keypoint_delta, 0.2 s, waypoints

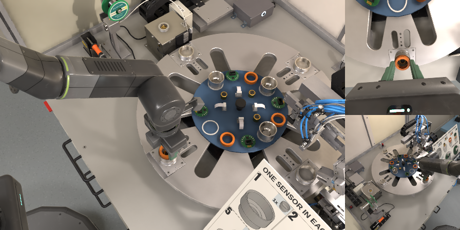R -37 820 386, 0 100 0, 59 0 -81, 38. Base. Camera 877, -2 86 51, 100 3 0

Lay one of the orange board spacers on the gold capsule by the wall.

R500504501506500490494500506 B500500500
